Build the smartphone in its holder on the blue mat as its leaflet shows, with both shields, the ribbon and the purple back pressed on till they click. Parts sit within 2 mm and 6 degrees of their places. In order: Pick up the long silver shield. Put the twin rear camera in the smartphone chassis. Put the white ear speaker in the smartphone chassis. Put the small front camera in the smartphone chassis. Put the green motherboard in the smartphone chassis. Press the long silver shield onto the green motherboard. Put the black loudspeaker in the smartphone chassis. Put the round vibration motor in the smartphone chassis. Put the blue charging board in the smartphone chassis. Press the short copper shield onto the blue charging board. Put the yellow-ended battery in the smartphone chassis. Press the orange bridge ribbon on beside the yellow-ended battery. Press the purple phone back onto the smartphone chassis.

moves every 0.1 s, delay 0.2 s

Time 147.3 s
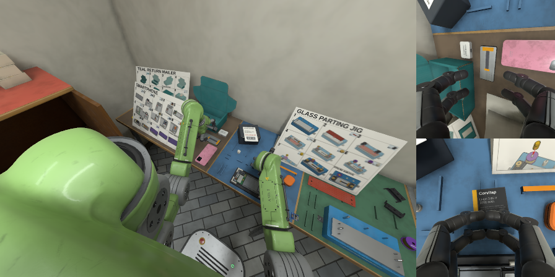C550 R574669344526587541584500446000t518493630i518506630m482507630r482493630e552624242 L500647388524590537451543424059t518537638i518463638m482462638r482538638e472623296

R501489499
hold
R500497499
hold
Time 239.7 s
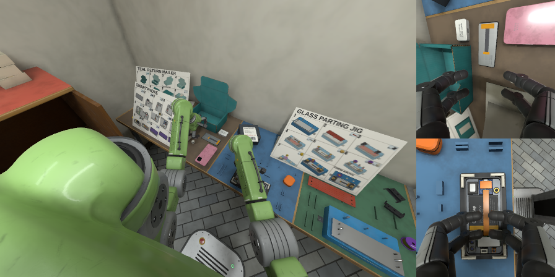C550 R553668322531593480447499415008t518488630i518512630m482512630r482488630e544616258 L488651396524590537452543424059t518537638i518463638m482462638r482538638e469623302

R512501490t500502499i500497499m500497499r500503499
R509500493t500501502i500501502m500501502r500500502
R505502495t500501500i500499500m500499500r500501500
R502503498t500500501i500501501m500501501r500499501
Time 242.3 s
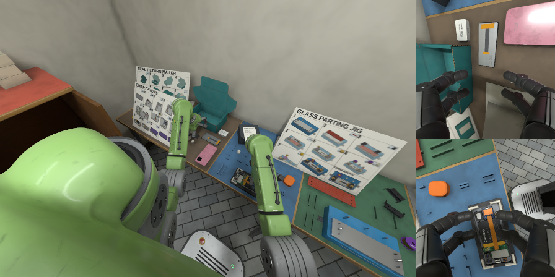C550 R566655315531594484427513433041t518471632i518528632m482528631r482472632e549612249 L488651396524590537452544424059t518537638i518463638m482462638r482538638e469623302

R552488475512526495500
R553493474512526495500
R554495474512526496500
R554496474512526496500
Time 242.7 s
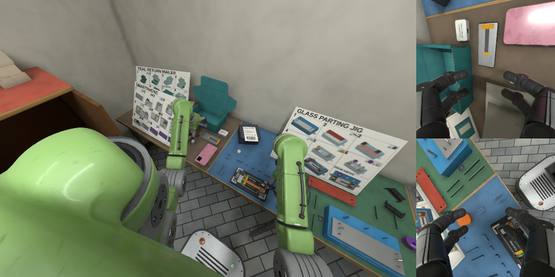C550 R585644306532594489409527467069t518458644i518543644m482542644r482458644e554610241 L488650396524590536452543424059t518537638i518463638m482462638r482538638e469623302

R553496474512526496500
R553496474512526497500e513509494
R553496474512526497500e514503493
R553495474513526497500e516506497 Le500499501
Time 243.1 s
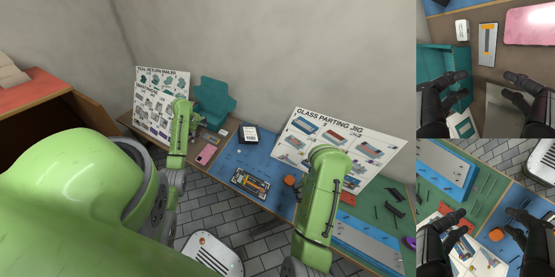C550 R607643296533594494406533507069t518458644i518543645m482542645r482458645e559617237 L488650396524590537452544424059t518537638i518463638m482462638r482538638e468623303

R553495474513526498500
R553495474513526498500
R553495474513526498500
R553495474513526499500
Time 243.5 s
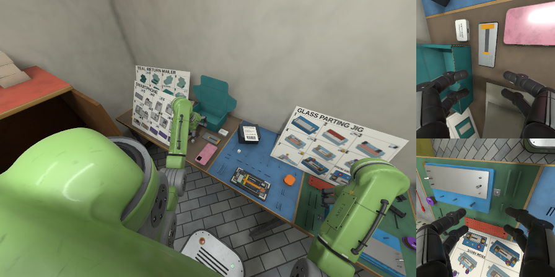C550 R629640287533594498417530547069t518458644i518543645m482542645r482458645e565619235 L488649396524590537452543424059t518537638i518463638m482462638r482538638e468622303

R553495474513526499500
R552495474513526500500
R550495475513526500500
R546495477513526500500
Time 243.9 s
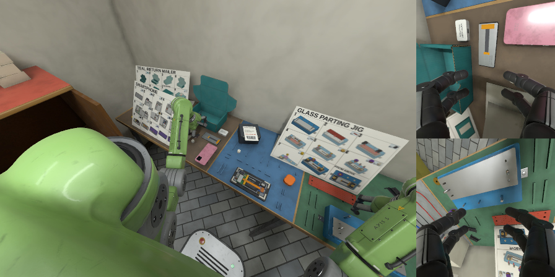C550 R650638276534594503441519578069t518458644i518543645m482542645r482458645e577621236 L488649396524590537451544424059t518537638i518463638m482462638r482538638e468622302

R538496481513526500500
R528497486514525501500
R517498492514525501500
R508499495513525501500
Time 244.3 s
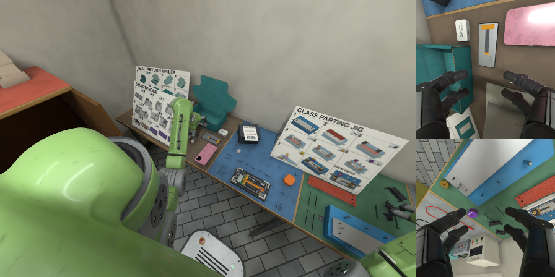C550 R669637268535594507474502596069t518458644i518543645m482542645r482458645e590621235 L487649396524590537451544424059t518537638i518463638m482462638r482538638e468622302

R504499497511522501500
R504498497509517501500
R504499497506511501500
R504499497504507501500
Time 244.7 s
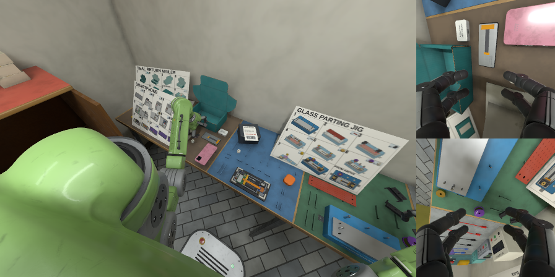C550 R675637265536593512508484598069t518458644i518543645m482542645r482458645e593622234 L487649396524590537451544424059t518537638i518463638m482462638r482538638e468622302

R503499498
hold
hold
hold
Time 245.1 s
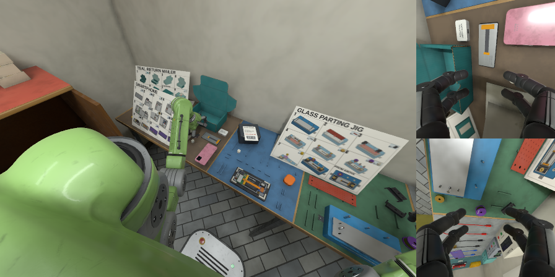C550 R677636264536592513520478596069t518458644i518543645m482542645r482458645e595622233 L487649396523590537451543424059t518537638i518463638m482462638r482538638e468622302

hold
hold
R498499500
hold
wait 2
